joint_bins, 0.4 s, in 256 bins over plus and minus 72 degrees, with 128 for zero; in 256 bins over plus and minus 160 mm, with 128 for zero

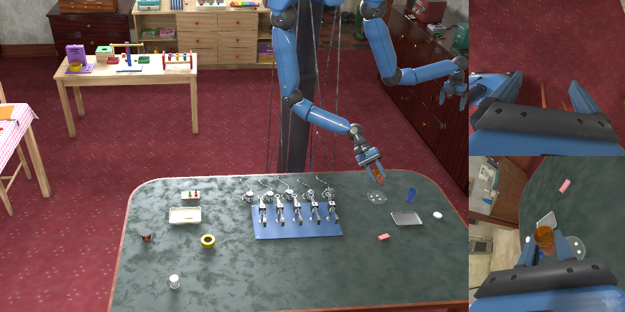R joints -38 5 78 -43 -38 -82, 567 45 126, 83 12 -54, -28 -75 -60, 33. L joints 72 19 88 1 -100 -140, 236 689 189, 5 12 -99, 93 36 9, 94. Torso joints 775. Base. Camera 1718 -1010 1257, -77 27 -58, 33 94 1

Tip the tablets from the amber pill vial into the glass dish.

123 139 102 109 143 176 64 128 128 128 128 128 128 255 128 128 128 128
